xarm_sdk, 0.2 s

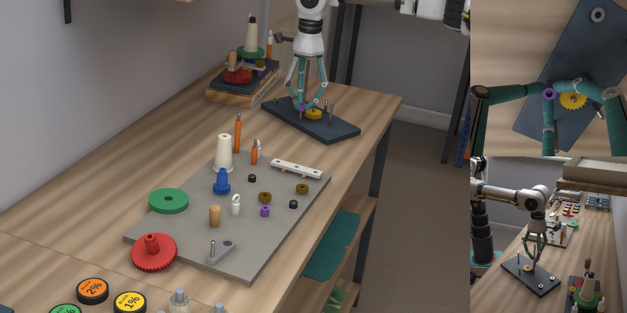R 431 -658 66, 0 -1 -100, -74 -67 1, 12, tips 0 -12 198, 11 6 199, -11 6 199. Base. Camera 449 929 746, 8 -88 -47, -99 -12 6
arm.set_servo_cartesian([430.9, -658.0, 66.4, 179.5, -0.2, -48.0])
arm.set_gripper_position(58)
arm.move_thumb(0.0, -11.7, 198.5)
arm.move_index(10.8, 6.3, 199.1)
arm.move_middle(-11.3, 6.2, 198.9)
base.move(0.0, 0.0, 0.0)

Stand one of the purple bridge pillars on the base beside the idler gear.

arm.set_servo_cartesian([430.5, -657.6, 58.7, 179.6, -0.2, -48.0])
arm.set_gripper_position(0)
arm.move_thumb(0.0, -1.3, 194.6)
arm.move_index(-4.9, -2.9, 192.3)
arm.move_middle(3.7, -1.7, 192.9)
base.move(0.0, 0.1, 0.0)
